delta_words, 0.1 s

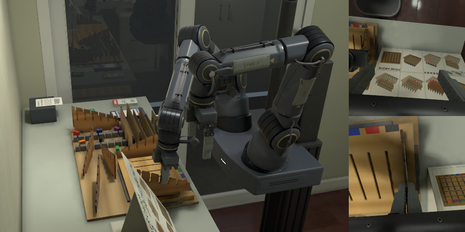R -2 885 1213, -7 100 -2, 28 0 -96, 3. L 91 641 1052, 0 100 0, 29 0 -96, 110. Base. Camera 987, 2 47 88, 100 -4 0

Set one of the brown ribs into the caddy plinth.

R right 2 down 5 away 1 tipaway 0 close 3 L right 0 B500500500
